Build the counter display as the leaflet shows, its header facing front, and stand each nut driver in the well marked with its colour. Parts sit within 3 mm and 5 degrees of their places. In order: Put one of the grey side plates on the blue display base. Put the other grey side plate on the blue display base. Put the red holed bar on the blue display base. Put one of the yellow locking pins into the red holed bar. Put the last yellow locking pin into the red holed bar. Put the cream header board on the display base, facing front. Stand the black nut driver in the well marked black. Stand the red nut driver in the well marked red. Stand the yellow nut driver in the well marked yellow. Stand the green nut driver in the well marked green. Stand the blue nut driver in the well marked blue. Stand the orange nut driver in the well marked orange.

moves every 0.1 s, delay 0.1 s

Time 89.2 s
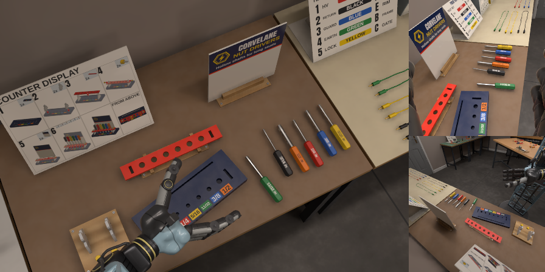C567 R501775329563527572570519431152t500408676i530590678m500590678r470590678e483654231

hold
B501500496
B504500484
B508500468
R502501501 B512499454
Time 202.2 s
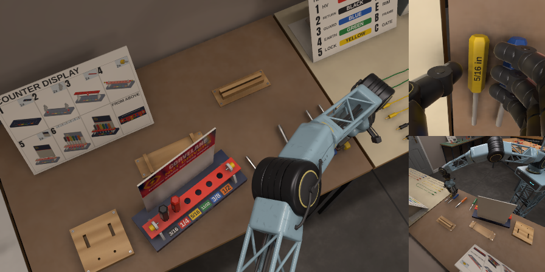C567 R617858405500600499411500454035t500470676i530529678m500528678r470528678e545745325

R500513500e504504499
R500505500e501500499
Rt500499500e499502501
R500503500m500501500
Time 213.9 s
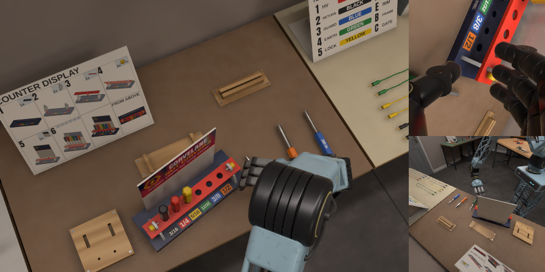C567 R541838357436576514427435522039t500468676i530530679m500530678r470530678e537692302

R524507505508477476500
R521508504506475475500
R518510503504475475500
R515510502502475475500
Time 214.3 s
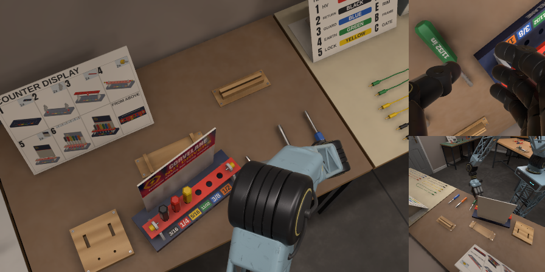C567 R552842359461592507409462486039t500468676i530530679m500530678r470530678e528689301

R511510501501476476500
R506510501500477478500
R502511499500480481500
R500512499500486486500
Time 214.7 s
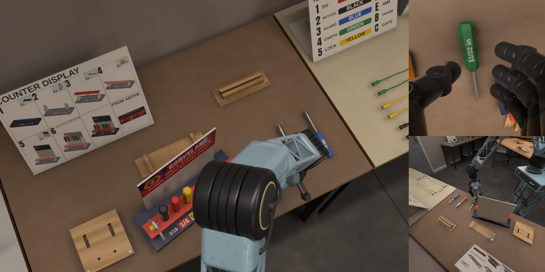C567 R557846359489599501412491454039t500468676i530530679m500530678r470530678e514689302

R499514499499492491500
hold
R499504500
hold
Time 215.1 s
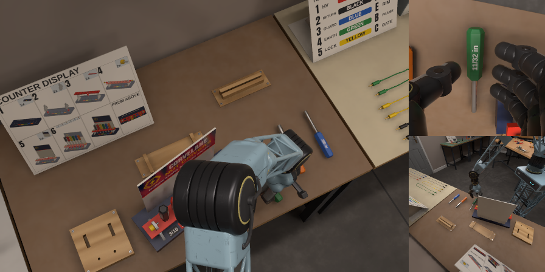C567 R557850359500600500416500445039t500468676i530530679m500530678r470530678e506692304

hold
R502514499500499500500
R504526498500497500500
R504532498
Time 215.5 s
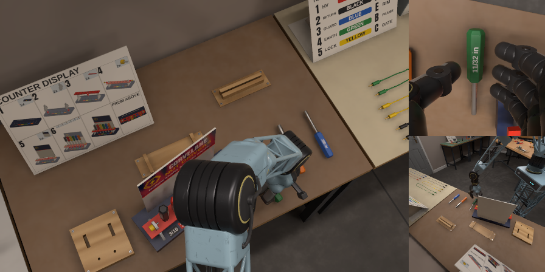C567 R557853359500600500417500444039t500468676i530530679m500530678r470530678e506693305

R501527500501499500500
R500519499
R500512500
R500506500
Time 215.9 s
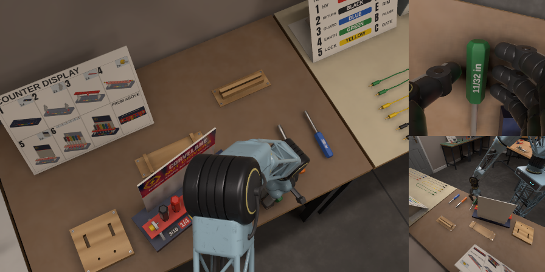C567 R558863359500600500418500443039t500468676i530530679m500530678r470530678e510700310

hold
hold
Rt500504500i500496500m500496500r500496500
Rt500506500i500494500m500495500r500495500
Rm500495500r500495500
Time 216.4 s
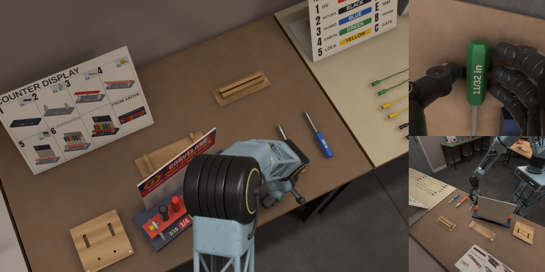C567 R558864359500600500418501443038t500468676i530530678m500529678r470530678e510701310

Rt500506500i500494500m500495500r500495500
Rt500506500i500495500m500495500r500495500
Rt500506500i500495500m500495500r500495500
Rt500506500i500495500m500495500r500495500
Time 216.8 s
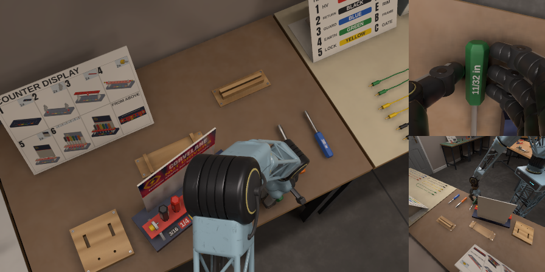C567 R558864359501600501418501443028t500472676i530523678m500523678r470523678e510700310

Rt500502499i500499500m500499500r500499500
Rt500511496i500496498m500496498r500496498
Rt500519493i500492497m500492497r500492497
Rt500526490i500488496m500488496r500488496
hold
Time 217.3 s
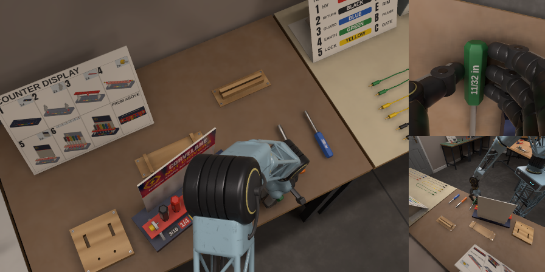C567 R558864359501600501418501443024t500474676i530521678m500521678r470521678e510700310

R499498499t500524491
R499490499
R500480500500502503500t500523491m500488496r500488496
R500472500500506507500
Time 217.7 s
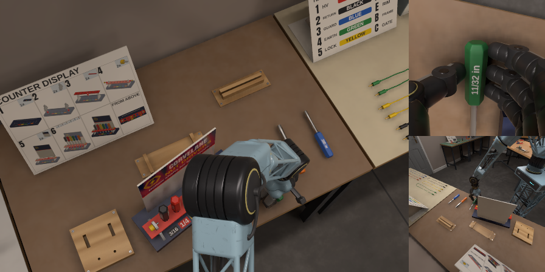C567 R558861359500600500418500443023t500475676i530521678m500521678r470521678e509700310

R500470500499512512500
R498469499498519519500e534484488
R494468498497523524500
R490468496497524526500
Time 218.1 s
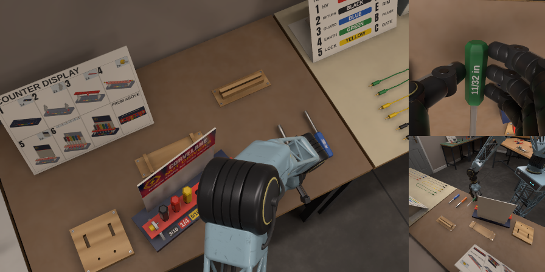C567 R556849359481598501410483461023t500475676i530521678m500521678r470521678e516693305

R482469496496524526500
R476469495494523526500
R472469495491523526500
R467469495489523526500
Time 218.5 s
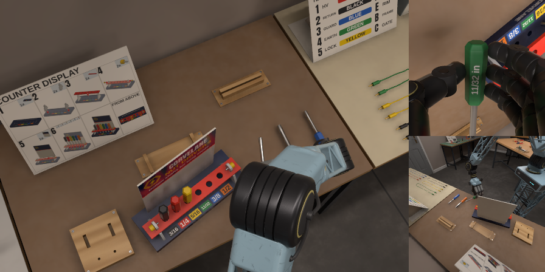C567 R548836357450586506414450494023t500475676i530521678m500521678r470521678e529688301

R462470494486522525500
R459470494484521525500
R457471495481519524500
R458472496479517522500
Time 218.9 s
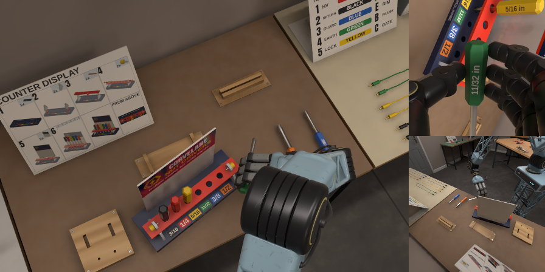C567 R532824355426567510438427531023t500475676i530521678m500521678r470521678e533686298

R459475497476515521500
R461477497474513521500
R465481498472511520500
R469484499472510520500
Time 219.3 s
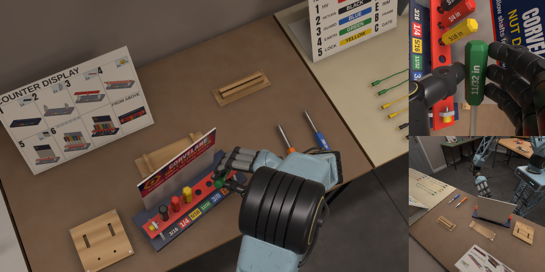C567 R515813353412547507469432566023t500475676i530521678m500521678r470521678e532685297

R473488500471508519500
R478492500471506519500
R482496500471504519500
R487500500471504519500
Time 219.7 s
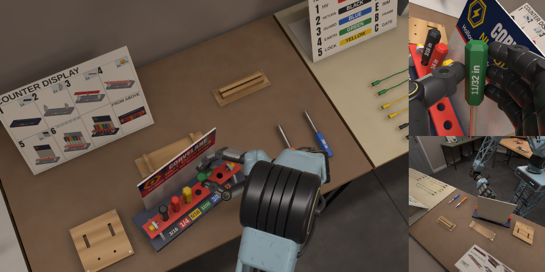C567 R505808353403526502491460591023t500475676i530521678m500521678r470521678e533691302

R491502500473503518500e521528516
R496505500476502516500e534526510
R499508499483501512500e539522504
R500513499491501506500e529519503
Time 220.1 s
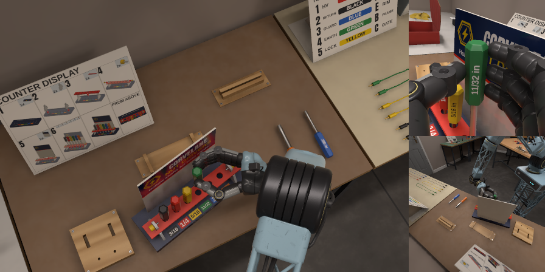C567 R501809353400504500500495600023t500475676i530521678m500521678r470521678e540702308

R500513500497500502500e514513504
R499507500
R500502500
hold
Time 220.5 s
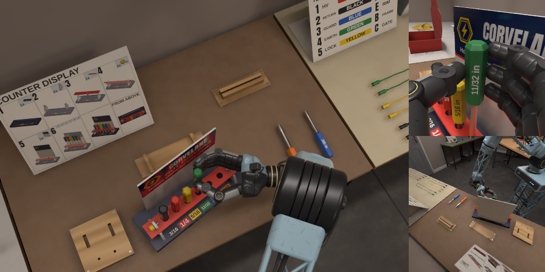C567 R501813353400500500500500600023t500475676i530521678m500521678r470521678e548707310

hold
R502502499
R503506498
R503517498
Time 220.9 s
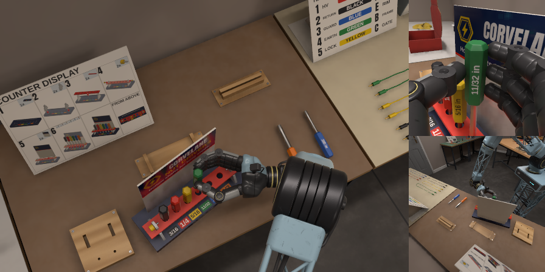C567 R501813352400500500500500600023t500475676i530521678m500521678r470521678e548707310

R501528500
R500533501
R500529500
R500517499
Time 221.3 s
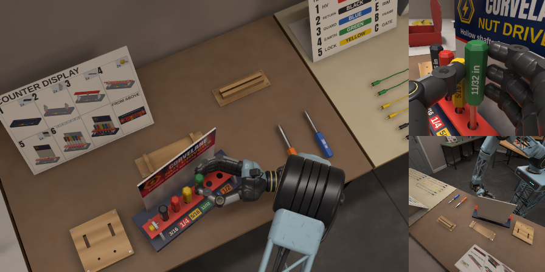C567 R502825352400500500500500600023t500475676i530521678m500521678r470521678e550715314

hold
hold
hold
hold
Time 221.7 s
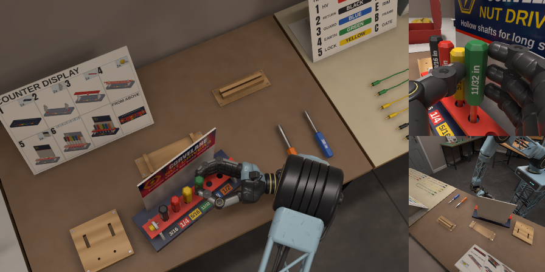C567 R502827352400500500500500600023t500475676i530521678m500521678r470521678e550719316

R500501500
R500502500
R501505500
R501507500
R500506499
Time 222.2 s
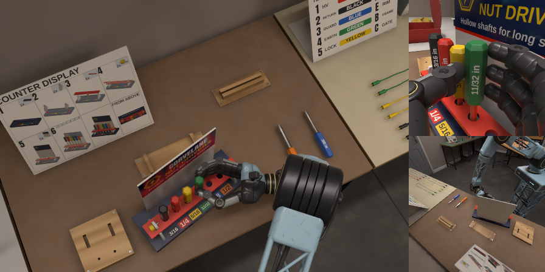C567 R502829352400500500500500600023t500475676i530521678m500521678r470521678e551720316

hold
hold
R500500500
Rt500520492i500489496m500489496r500489496
R500502501t500515495i500492497m500492497r500492497
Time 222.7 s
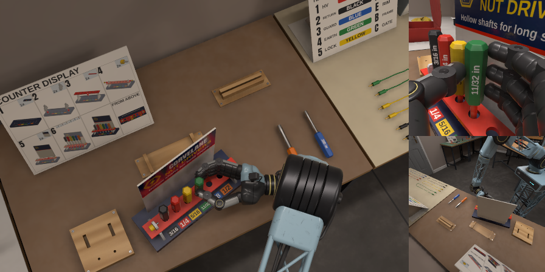C567 R502830352400500500500500600023t500475676i530521678m500521678r470521678e551721316

R500504501t500512496i500494498m500494498r500493498
R500505501501500499500t500509497i500495498m500495498r500495498
R500505501t500508498i500496499m500495499
R500504500t500507498m500496499r500496499
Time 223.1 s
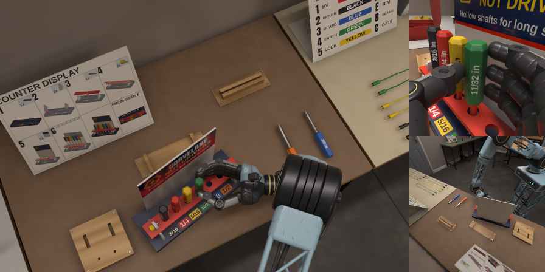C567 R502832353400501500500499600024t500474676i530521678m500521678r470521678e551722317

R501504500501501500500t500506498i500497499r500497499
Rm500497499
R501501500t500506498
Rr500498499
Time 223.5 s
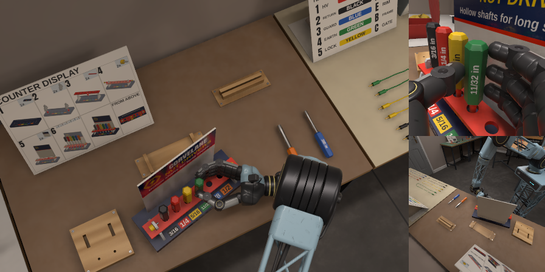C567 R502833353400501501501499600025t500473676i530521678m500521678r470521678e551723317

Rt500505498m500498499
hold
Rt500505499
Rt500504500i500498500r500499500
Rt500501500i500499500m500499500
Rt500500499i500501500m500501500r500501500
Rt500499499
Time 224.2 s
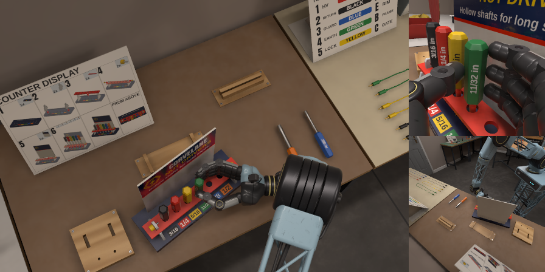C567 R502833353400501501501499600026t500472677i530522678m500521678r470521678e551724317

Ri500501500m500501500r500501500
Rt500499500i500501500m500502500r500502500
Rt500497500i500503500m500503500r500504500
Rt500495500i500507500m500507500r500507500
Rt500496500
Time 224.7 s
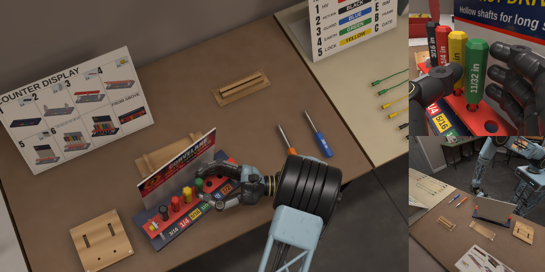C567 R502833353400501501501499600031t500470676i530524678m500524678r470525678e551724317

Rt500498500r500504500
hold
hold
R509500500
R518500500
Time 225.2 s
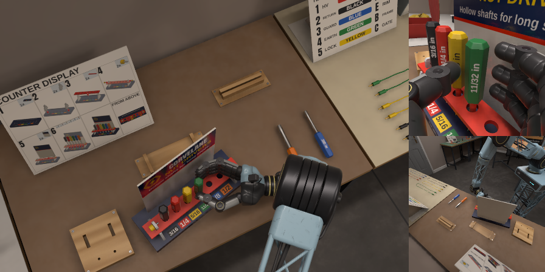C567 R502833353400501501501498600039t500467676i530530678m500530678r470530678e551724317

R525499499504500498500
R524498499509501494500
R521498500517502488500
R519497502524504483500
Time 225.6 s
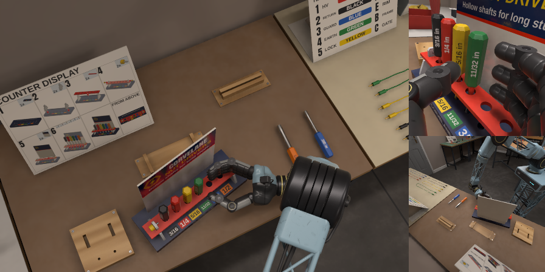C567 R512833353400507502502490599039t500467676i530530678m500530678r470530678e555722316

R519497504528504481500
R522496506529504480500
R526497509529503479500
R529497512529502479500
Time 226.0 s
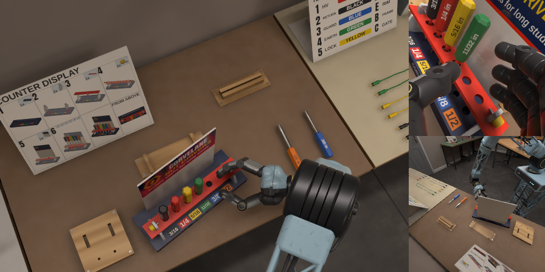C567 R521832355405529515499451587039t500467676i530530678m500530678r470530678e554709309

R533497514529501479500
R537498517529501480500
R542498520529499479500
R546500524528497478500
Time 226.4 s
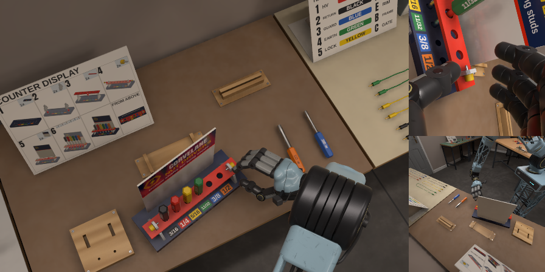C567 R535832362416544532482422560039t500467676i530530678m500530678r470530678e555699302

R550500527525495477500
R553501528523493477500
R554503530519491477500
R555505530516489477500
